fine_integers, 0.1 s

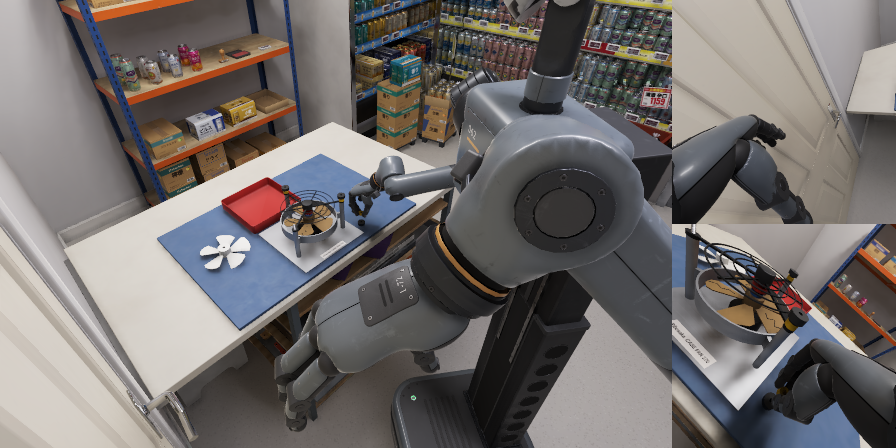R 285 -465 73, 1 2 -100, 73 -68 -1, 9, tips 17 33 123, 24 57 124, 6 60 125, -14 43 57. L 429 416 615, 0 0 -100, -100 0 0, 96, tips 17 13 122, 29 -106 123, 6 -107 125, -18 -107 121. Base. Camera 459 601 946, -6 -76 -65, -99 12 -5
28511,-46492,7277,-28629,-12507,-250,857,1694,3318,12300,2439,5670,12359,560,5980,12484,-1352,4254,5698,42912,41620,61508,22214,-22211,-1,9600,1688,1270,12194,2906,-10601,12348,560,-10693,12458,-1799,-10700,12100,0,0,0

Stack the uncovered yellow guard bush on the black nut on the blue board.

28530,-46531,7096,-28744,-12448,-283,0,1696,3895,12158,2451,5505,12301,560,5469,12285,-1340,4267,5770,42910,41588,61513,22216,-22213,-3,9600,1688,1270,12194,2906,-10601,12348,560,-10693,12458,-1799,-10700,12100,4,0,0
